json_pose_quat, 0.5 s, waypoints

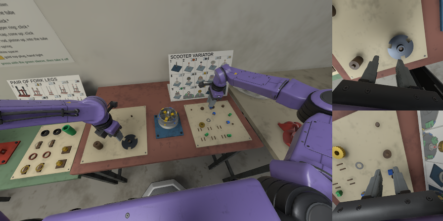R 549 -354 65, -1 1 -100, 99 -14 -1, 28. L 390 190 101, 2 -1 -100, -51 -86 0, 42. Base. Head -9 53. Camera 124 -11 604, 60 -9 -80, -15 -99 0
{"right": {"position": [0.549, -0.354, 0.065], "rotation": [0.004, -0.755, -0.655, 0.001], "gripper": 0.028}, "left": {"position": [0.390, 0.190, 0.101], "rotation": [0.001, 0.965, -0.262, 0.008], "gripper": 0.042}, "base": [0.000, 0.000, 0.000], "head": [-0.150, 0.919]}

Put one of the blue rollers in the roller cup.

{"right": {"position": [0.552, -0.370, 0.058], "rotation": [0.001, -0.738, -0.675, -0.002]}}
